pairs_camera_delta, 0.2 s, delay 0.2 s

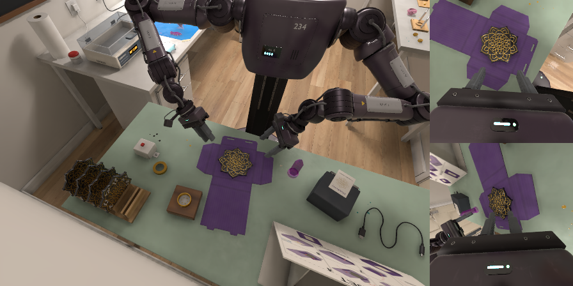R -24 -19 796, 56 73 39, -64 8 77, 28. L 192 11 798, -54 52 66, -10 -82 57, 70. Base. Camera 757, -1 -57 -82

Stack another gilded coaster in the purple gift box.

R: position x=-92 y=-18 z=-34 rotation rx=-0.9 ry=-10.3 rz=+6.4 | L: position x=+0 y=+0 z=+0 | base forward=+0 left=+0 turn_left=+0.0
